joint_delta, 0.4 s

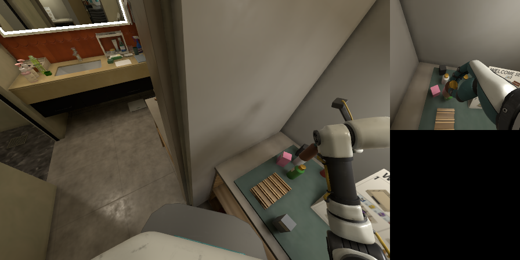R joints 18 37 121 11 -108 78, 460 -419 297, 30 16 -94, 39 -92 -3, 17, tips 15 30 124, 23 61 125, 6 63 125, -10 43 56, -22 42 51. Torso joints 438. Base. Camera 69 10 719, 65 13 -75, 20 -98 0

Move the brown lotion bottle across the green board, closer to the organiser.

R283622584533498824485t501516495i498491497m500491496r500500500l501500500 B500500500
